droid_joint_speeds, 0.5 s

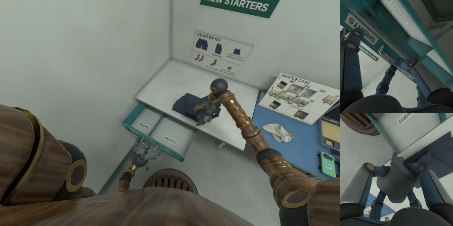R joints 49 38 -79 114 42 -115 59, 573 -152 998, 0 0 -100, 98 -18 0, 40, tips 0 -30 178, 30 1 178, 0 30 178, -29 0 179. L joints 11 -31 11 73 131 -60 -145, 374 234 735, 94 -35 -5, -4 2 -100, 0, tips 0 9 179, 116 0 177, 0 -4 176, -116 0 177. Torso joints 505. Base. Head 10 58. Camera 104 11 1735, 52 9 -85, 18 -98 0

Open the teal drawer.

[0.00, 0.00, 0.00, 0.00, 0.00, 0.00, 0.00, 0.79, 0.000, 0.000, 0.000, 0.000, 0.000, 0.000, 0.000, 0.000, 0.000, 0.000, 0.000, 0.000, 0.00, -0.02, 0.03, 0.00, -0.01, -0.04, 0.00, 1.00, 0.000, 0.000, 0.000, 0.000, 0.000, 0.000, 0.000, 0.000, 0.000, 0.000, 0.000, 0.000, 0.000, 0.000, 0.000, 0.000, 0.00, 0.00]
